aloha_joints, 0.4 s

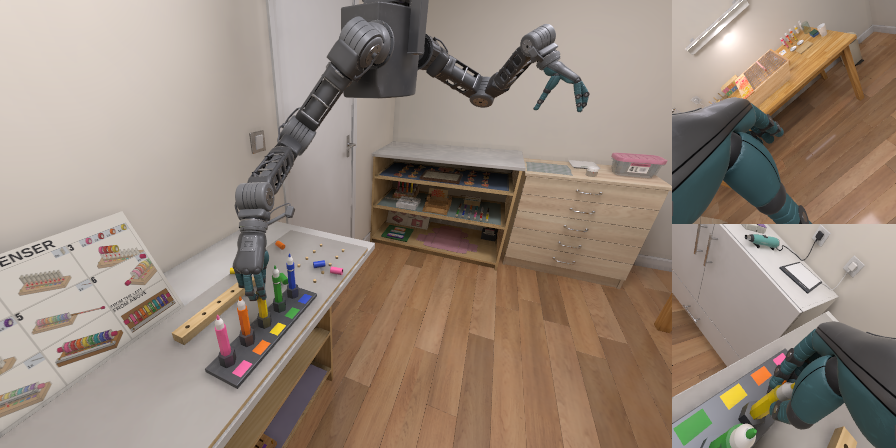R joints -35 16 61 83 44 -43 -7, 89 -752 124, 1 0 -100, 54 -84 0, 13, tips 14 31 124, 25 58 126, 7 60 126, -10 40 60. L joints 50 39 -42 118 38 -98 49, 543 168 477, 0 0 -100, -100 0 0, 96, tips 15 12 123, 21 -106 124, 4 -106 125, -13 -107 122. Torso joints 728. Base. Camera 571 -1109 570, -53 73 -43, 81 58 -1
[0.869, 0.684, -0.732, 2.051, 0.658, -1.702, 0.860, 1.00, 0.015, 0.012, 0.123, 0.021, -0.106, 0.124, 0.004, -0.106, 0.125, -0.013, -0.107, 0.122, -0.619, 0.274, 1.070, 1.451, 0.767, -0.746, -0.126, 0.13, 0.014, 0.031, 0.124, 0.025, 0.058, 0.126, 0.007, 0.060, 0.126, -0.010, 0.040, 0.060, 0.728, 0.000, 0.000, 0.000]

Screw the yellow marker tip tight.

[0.868, 0.683, -0.732, 2.050, 0.657, -1.700, 0.860, 1.00, 0.015, 0.012, 0.123, 0.021, -0.106, 0.124, 0.004, -0.106, 0.125, -0.013, -0.107, 0.122, -0.230, 0.123, 1.221, 1.531, -0.118, -1.035, 0.679, 0.00, 0.018, 0.047, 0.119, 0.023, 0.048, 0.123, 0.006, 0.053, 0.121, -0.010, 0.042, 0.057, 0.729, 0.000, 0.000, 0.000]
